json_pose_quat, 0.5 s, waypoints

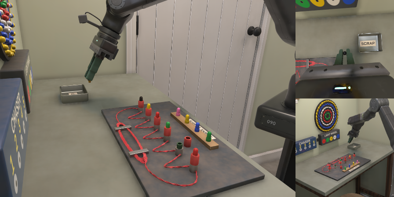R 595 -495 111, 44 -16 -88, -35 -94 0, 11. Base. Camera 983 146 318, -66 -66 -36, -71 70 3
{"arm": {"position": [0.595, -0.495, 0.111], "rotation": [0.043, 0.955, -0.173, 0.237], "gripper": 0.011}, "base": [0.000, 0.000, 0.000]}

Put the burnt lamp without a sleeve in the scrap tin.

{"arm": {"position": [0.592, -0.599, 0.093], "rotation": [0.064, 0.936, -0.249, 0.241], "gripper": 0.000}}
